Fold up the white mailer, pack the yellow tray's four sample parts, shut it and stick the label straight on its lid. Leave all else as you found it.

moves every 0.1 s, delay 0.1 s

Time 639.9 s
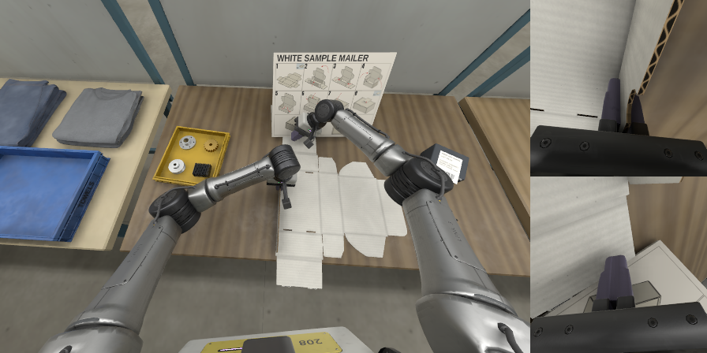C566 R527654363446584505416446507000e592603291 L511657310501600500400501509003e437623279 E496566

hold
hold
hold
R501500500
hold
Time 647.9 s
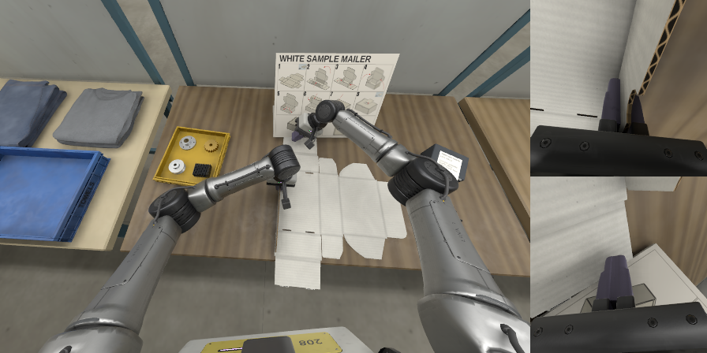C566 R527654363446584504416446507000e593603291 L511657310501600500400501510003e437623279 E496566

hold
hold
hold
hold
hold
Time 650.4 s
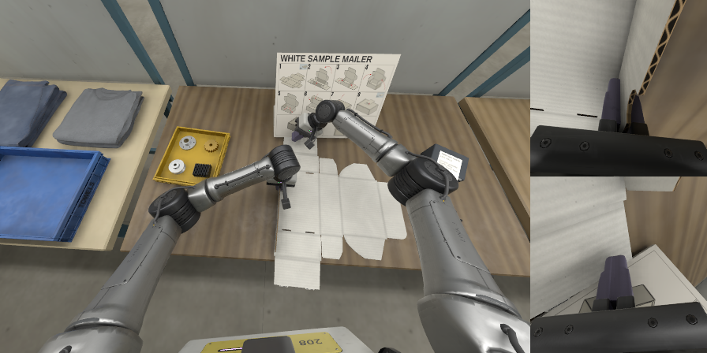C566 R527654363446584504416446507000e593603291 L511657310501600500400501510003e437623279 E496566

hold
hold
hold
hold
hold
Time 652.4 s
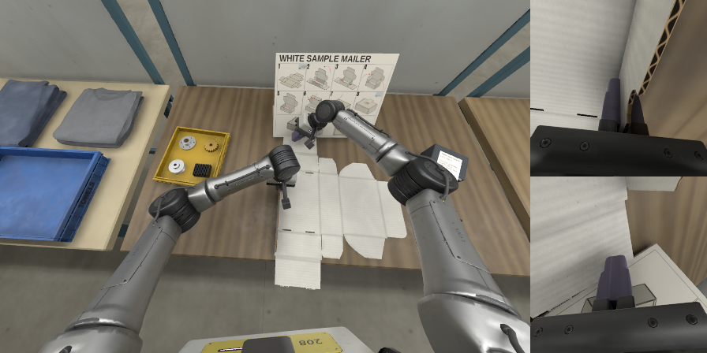C566 R527654363446584504416446507000e593603291 L511657310500600499400501510003e437623279 E496566

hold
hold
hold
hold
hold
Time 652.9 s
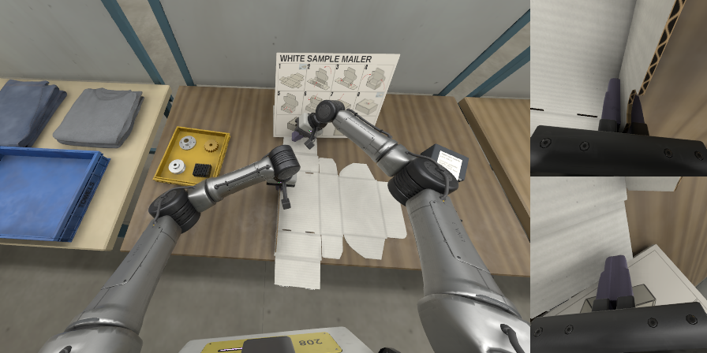C566 R527654363446584504416446507000e593603291 L511657310501600500400501510003e437623279 E496566

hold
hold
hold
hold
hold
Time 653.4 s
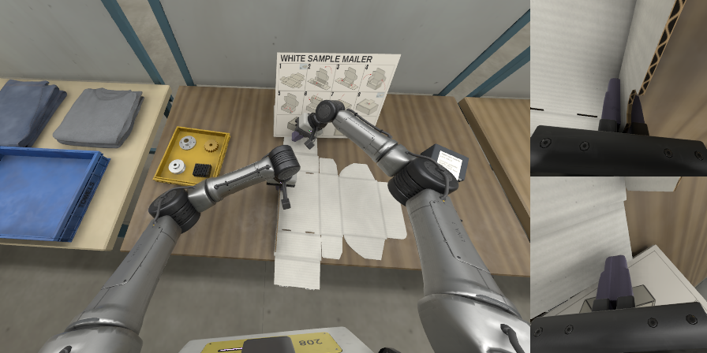C566 R527654363446584504416446507000e593603291 L511658310501600500400501510003e437623279 E496566

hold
R502500500500500499500
R514500500500499490500
R527501501500497481500
R534501502499496478500
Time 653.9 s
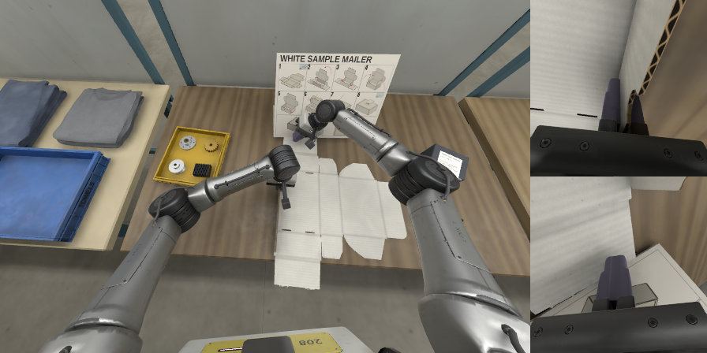C566 R531654363454589504411454506000e593600292 L511657310501600500400501510003e437623279 E496566

R536503501499497477500
R537506500499497478500
R538508500499497479500
R538511501499497481500
R534511501500497483500e500494502
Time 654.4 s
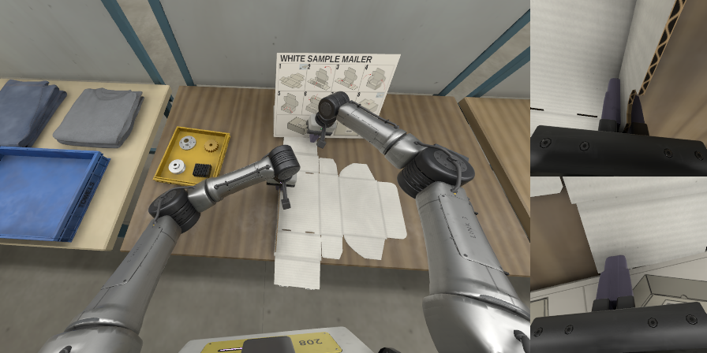C566 R551657363493600500400493500000e594595293 L511657310501600500400501509003e437623279 E496566

R520507500500498490500
R507502501
hold
hold
hold
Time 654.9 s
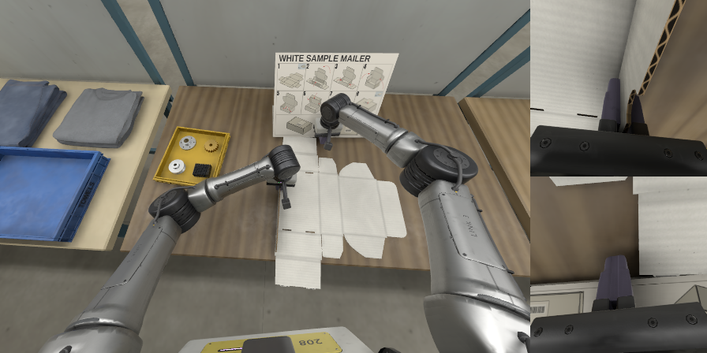C566 R560657364505600500400505498000e596590294 L513654311501600500400501509003e438620279 E496566

hold
hold
hold
hold
hold
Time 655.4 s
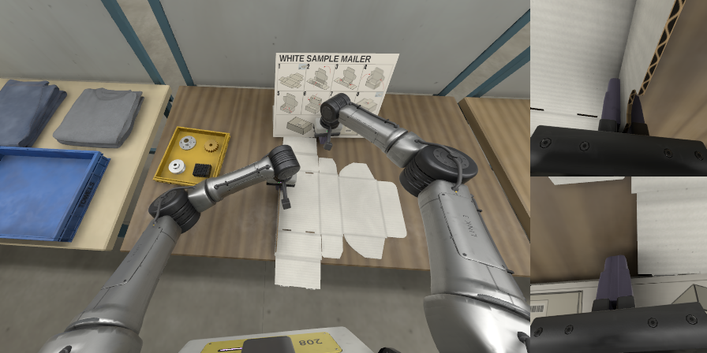C566 R560657364505600500400505498000e596590294 L513654311501600500400501509003e438620279 E496566

hold
hold
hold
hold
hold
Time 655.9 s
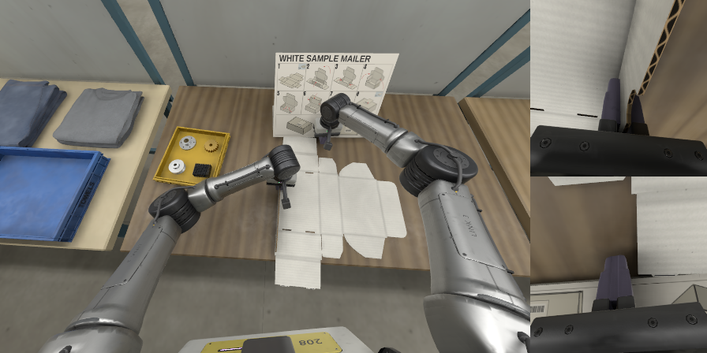C566 R560657364505600500400505498000e596590294 L513654311501600500400501509003e438620279 E496566

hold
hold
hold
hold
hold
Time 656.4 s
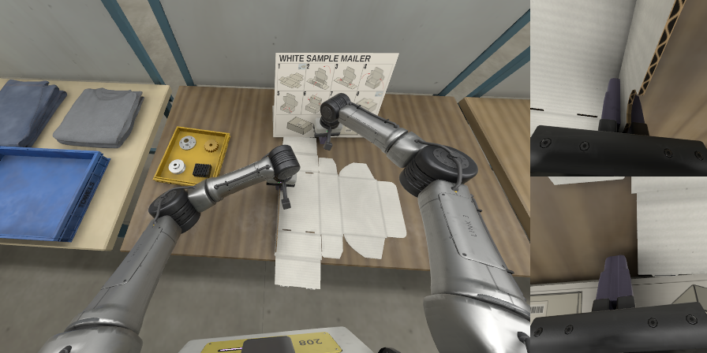C566 R560657364505600500400505498000e596590294 L513654311501600500400501509003e438620279 E496566

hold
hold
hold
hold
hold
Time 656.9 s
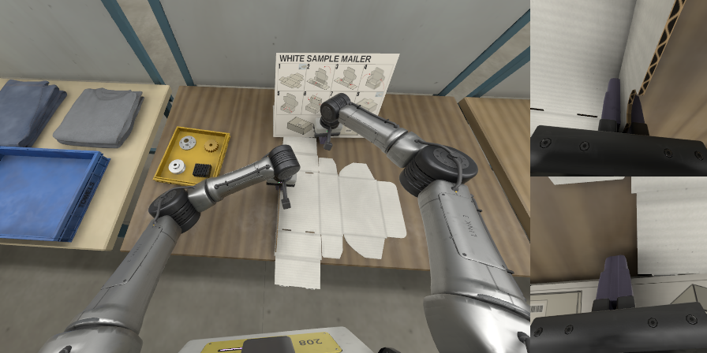C566 R560657364505600500400505498000e596590294 L513654311500600500400500509003e438620279 E496566

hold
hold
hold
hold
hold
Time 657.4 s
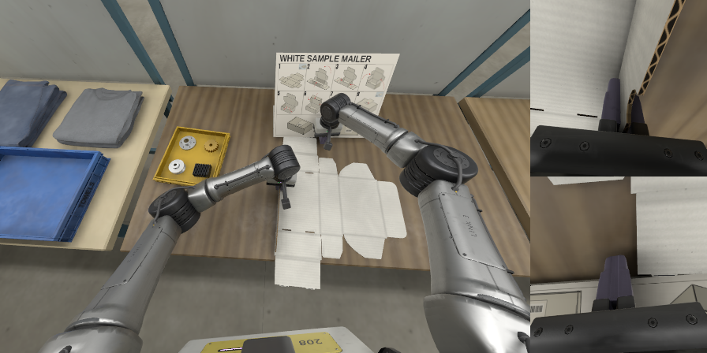C566 R560657364505600500400505498000e596590294 L513654311501600500400501509003e438620279 E496566

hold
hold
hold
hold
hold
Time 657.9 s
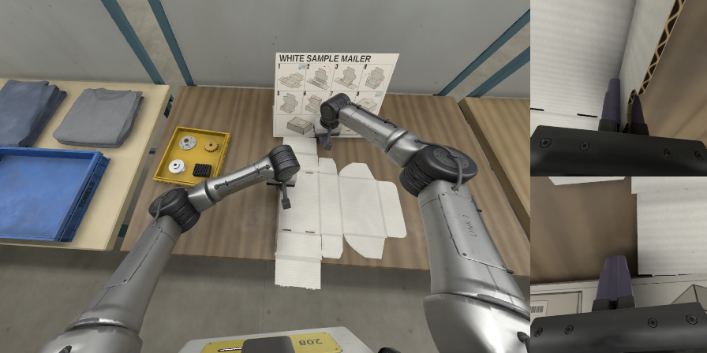C566 R560657364505600500400505498000e596590294 L513654311501600500400501509003e438620279 E496566

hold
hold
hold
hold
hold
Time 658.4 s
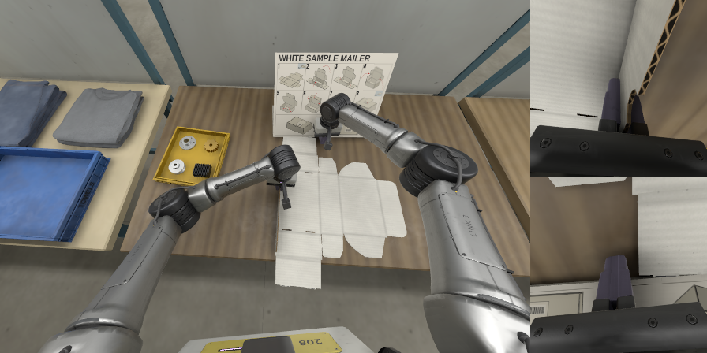C566 R560657364505600500400505498000e596590294 L513654311501600500400501508003e438620279 E496566

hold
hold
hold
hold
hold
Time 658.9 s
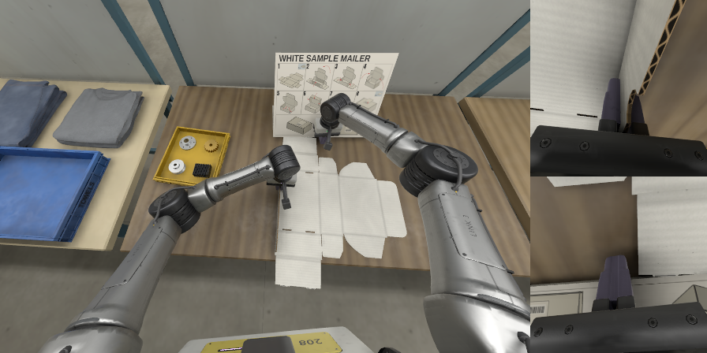C566 R560657364505600500400505498000e596590294 L513654311501600500400501509003e438620279 E496566

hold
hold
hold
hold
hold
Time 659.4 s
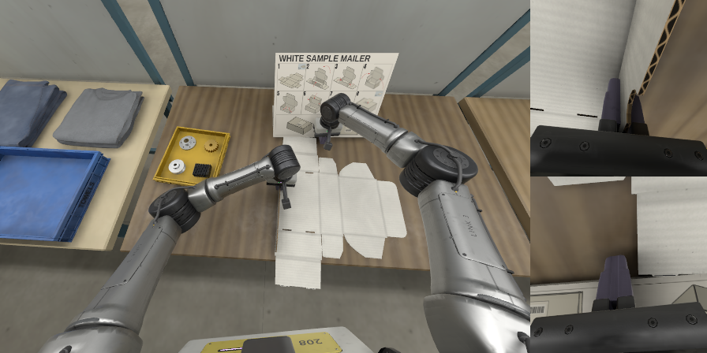C566 R560657364505600500400505498000e596590294 L513654311501600500400501510003e438620279 E496566

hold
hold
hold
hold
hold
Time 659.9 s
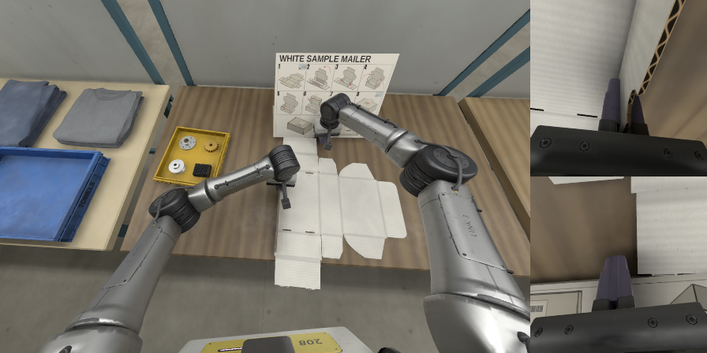C566 R560657364505600500400505498000e596590294 L513654311500600500400500509003e438620279 E496566

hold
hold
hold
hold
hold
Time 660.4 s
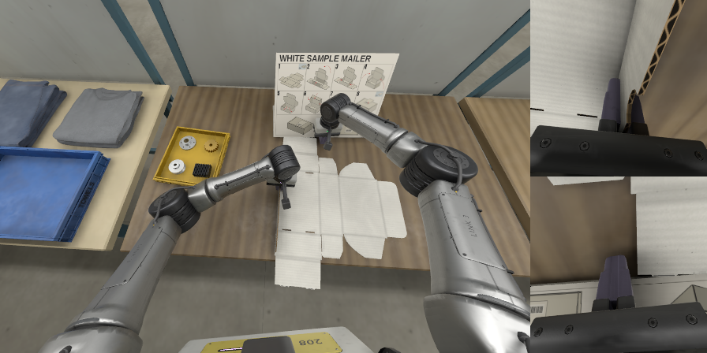C566 R560657364505600500400505498000e596590294 L513654311501600500400501509003e438620279 E496566

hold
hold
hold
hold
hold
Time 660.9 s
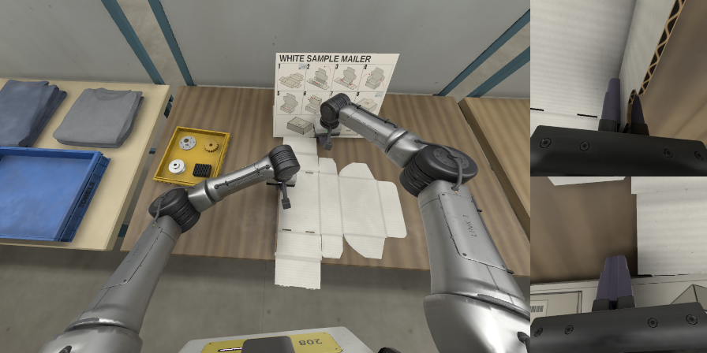C566 R560657364505600500400505498000e596590294 L513654311501600500400501509003e438620279 E496566

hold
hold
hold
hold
R499502500 L500500500500500501513
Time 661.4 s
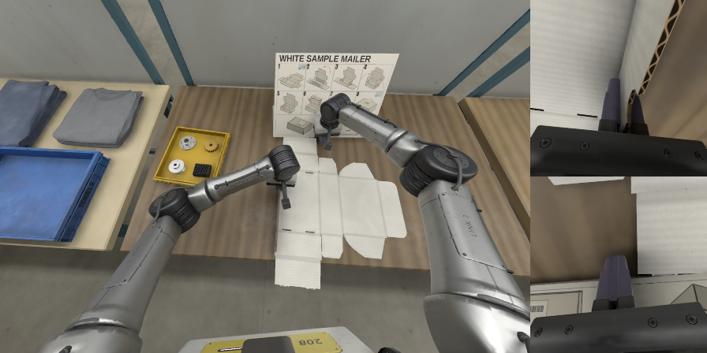C566 R560657364505600500400505498000e596590294 L513654311501600500400501509003e438620279 E496566

R498504501
R497505501
R496505501 L498496500500500499500
R497505501 L493479503500501491500
R498505501 L488462509499502483495
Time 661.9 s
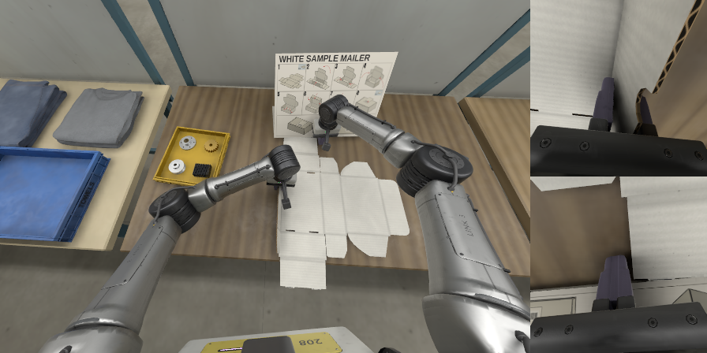C566 R559659364505600500400505498000e594592295 L513653311503600499400503509016e436620279 E496566

L482461521501506481500
L479470531504511484500
R500500499 L482485539510520492500
L485497544516527500497
R501500500 L487502545519530504500
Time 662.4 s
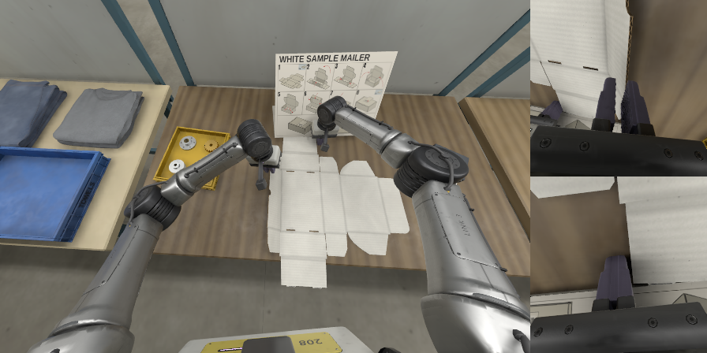C566 R558660364505600500400505498000e593592295 L503638326527596504409524533007e424613281 E496566

L488502545520530505500
L488503545520530506500
L488503545520530506494
L488502545520530505500
L489503545520530505500
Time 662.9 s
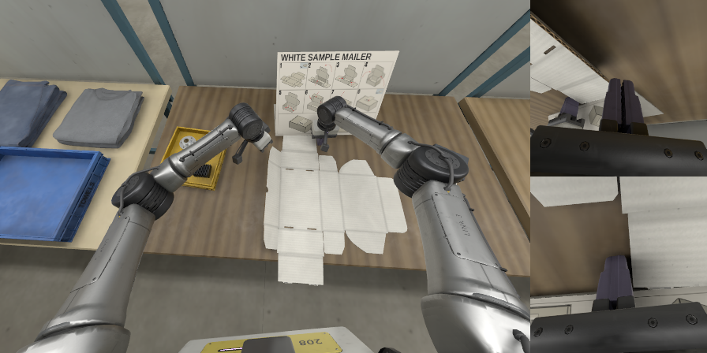C566 R559660364505600500400505498000e593592295 L497639350526593524442496581000e424605286 E496566

L494510543520530505500
L501519540519529505500
L509529536518527505500
L514534530516524504500
L511524517510515503500
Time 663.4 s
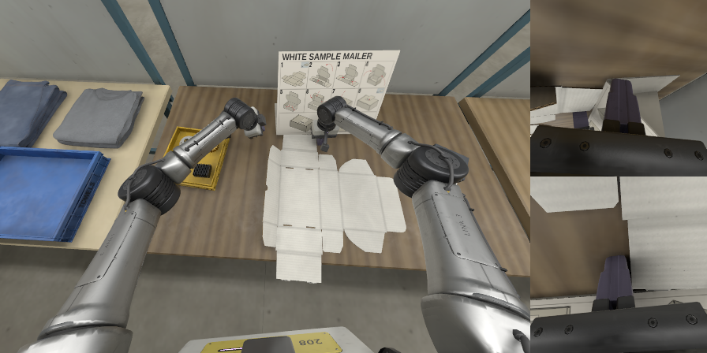C566 R559660364505600500400505498000e593592295 L497649372536585538492462592000e435604288 E496566

L504509505
hold
L499501500501500500500
hold
hold
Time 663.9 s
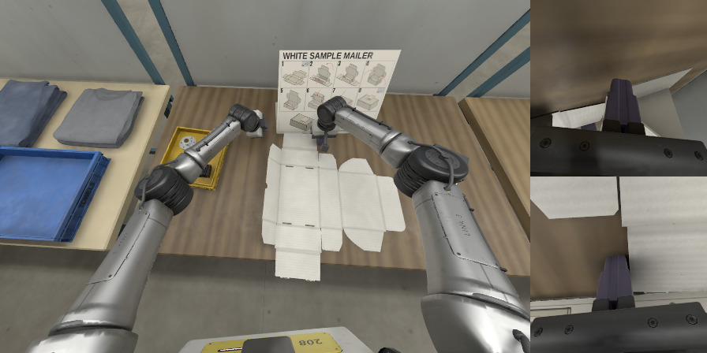C566 R558660364505600500400505498000e593592295 L498653375538583541501456590000e437605288 E496566

hold
hold
hold
L501500501
hold
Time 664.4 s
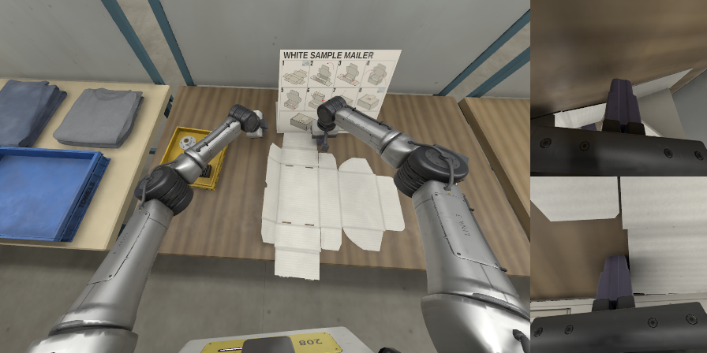C566 R559660364505600500400505498000e593592295 L498653375538583541501456590000e437605288 E496566

hold
L500500500
hold
hold
hold
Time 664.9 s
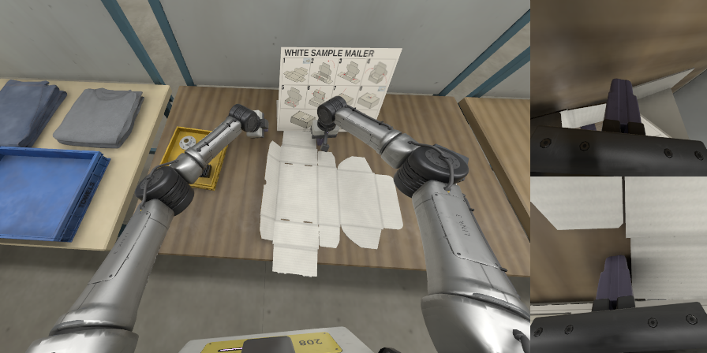C566 R559660364505600500400505498000e593592295 L499653375538583541501456590000e438605288 E496566

hold
hold
hold
hold
hold
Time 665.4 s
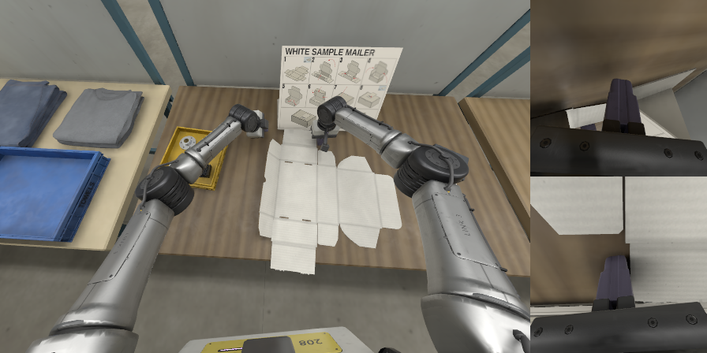C566 R559660364505600500400505498000e593592295 L499653375538583541501456590000e438605288 E496566

hold
hold
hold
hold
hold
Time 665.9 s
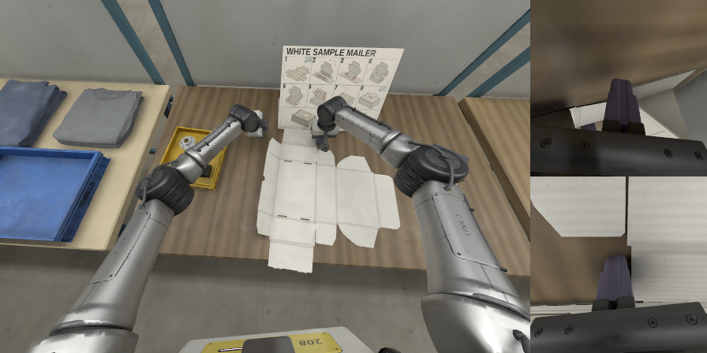C566 R559660364505600500400505498000e593592295 L499653375538583541501456590000e438605288 E496566

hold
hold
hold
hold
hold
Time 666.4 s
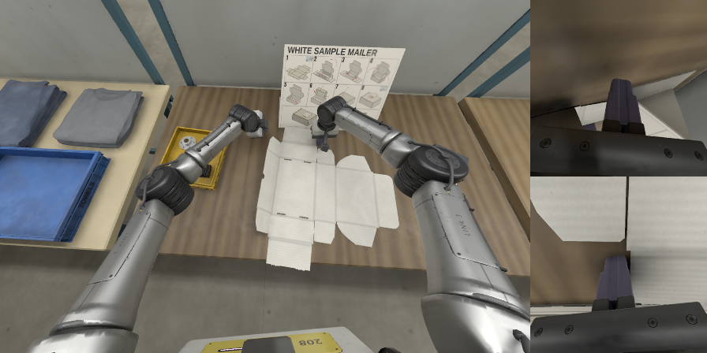C566 R559660364505600500400505498000e593592295 L499653375538583541501456590000e438605288 E496566

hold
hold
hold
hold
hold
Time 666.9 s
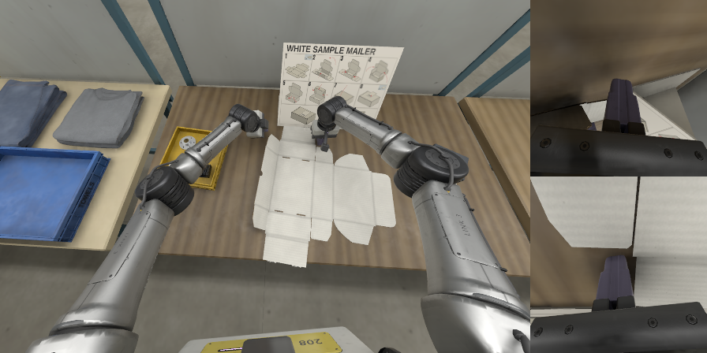C566 R559660364505600500400505498000e593592295 L499653375538583541501456590000e438605288 E496566

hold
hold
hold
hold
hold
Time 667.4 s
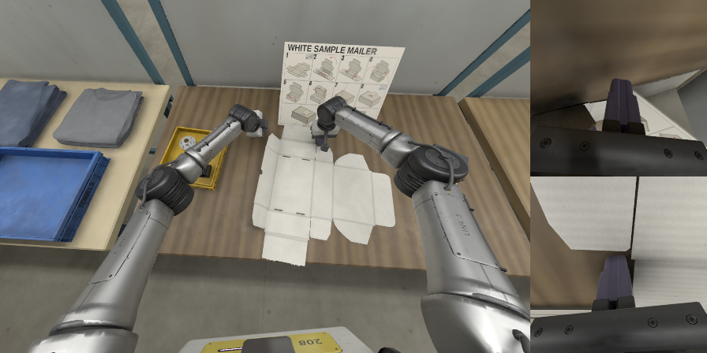C566 R559660364505600500400505498000e593592295 L499653375538583541501456590000e438605288 E496566

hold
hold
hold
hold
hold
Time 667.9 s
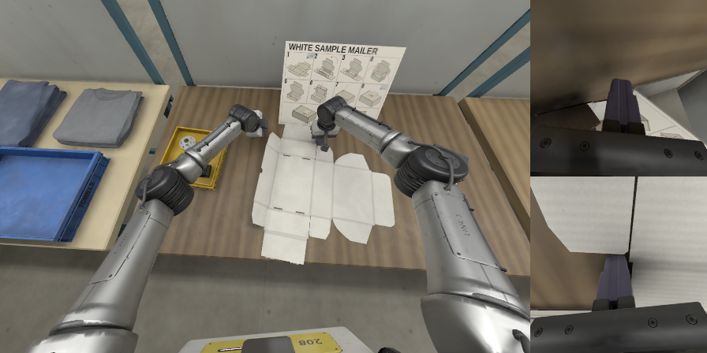C566 R559660364505600500400505498000e593592295 L499653375538583541501456590000e438605288 E496566

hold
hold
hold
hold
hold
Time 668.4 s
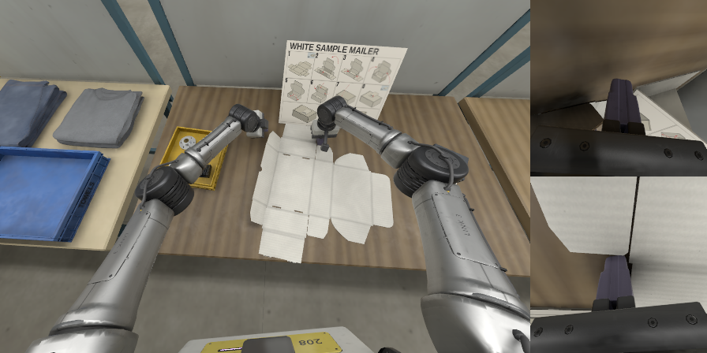C566 R559660364505600500400505498000e593592295 L499653375538583541501456590000e438605288 E496566

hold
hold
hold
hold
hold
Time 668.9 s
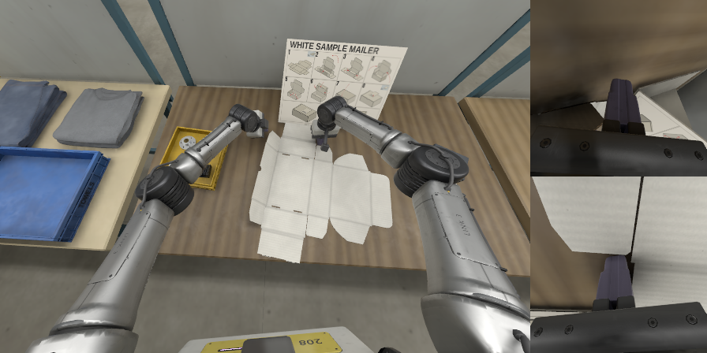C566 R559660364505600500400505498000e593592295 L499653375538583541501456590000e438605288 E496566

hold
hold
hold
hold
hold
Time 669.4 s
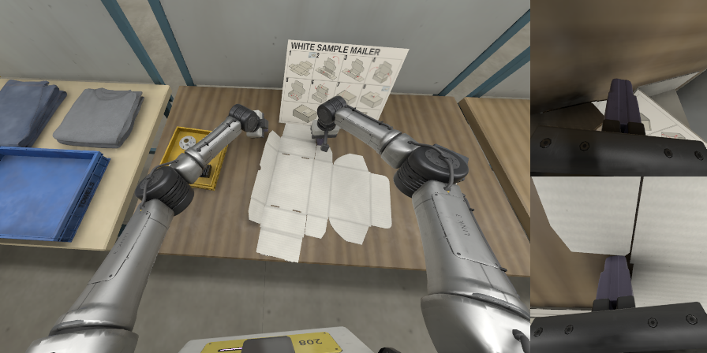C566 R559660364505600500400505498000e593592295 L499653375538583541501456590000e438605288 E496566

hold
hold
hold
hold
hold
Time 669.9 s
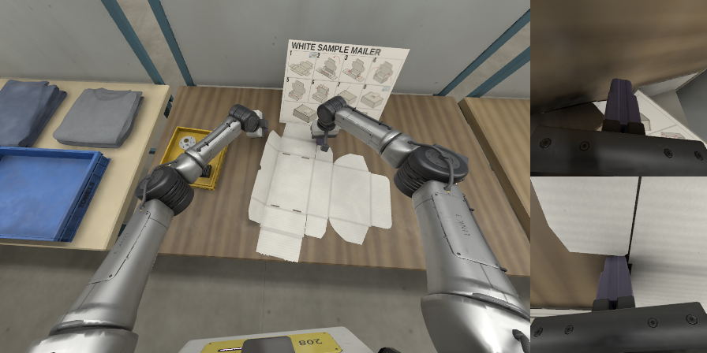C566 R559660364505600500400505498000e593592295 L499653375538583541501456590000e438605288 E496566

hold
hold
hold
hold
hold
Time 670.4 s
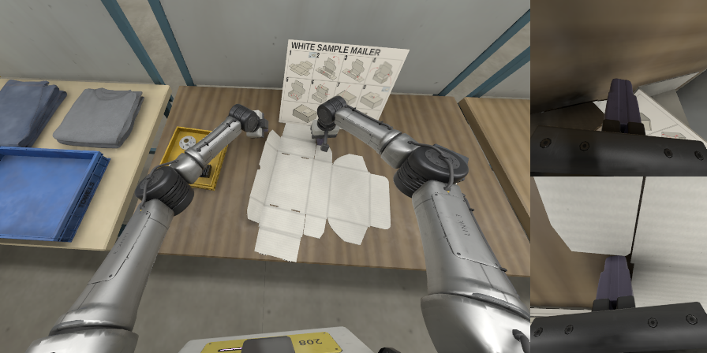C566 R559660364505600500400505498000e593592295 L499653375538583541501456590000e438605288 E496566

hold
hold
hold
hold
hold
